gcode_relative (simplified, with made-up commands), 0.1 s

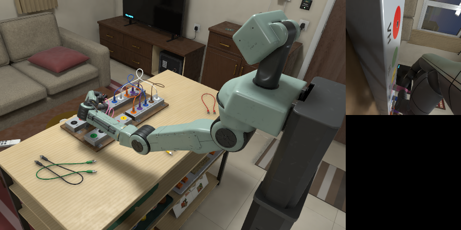R 869 -185 71, -6 -90 -44, 98 -13 12, 1, tips 23 41 130, 24 68 132, 8 53 79, -13 50 70. Base. Camera -118 680 931, 43 -69 -58, -81 -58 9

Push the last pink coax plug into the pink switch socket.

G91 G1 X0.0 Y0.0 Z0.0 A0.0 B0.0 C0.0 S5.9
M100 (thumb) 0.0 -1.7 0.0
M100 (index) -0.5 3.2 -0.6
M100 (middle) 0.0 0.0 1.6
M100 (ring) 0.0 -0.5 1.6
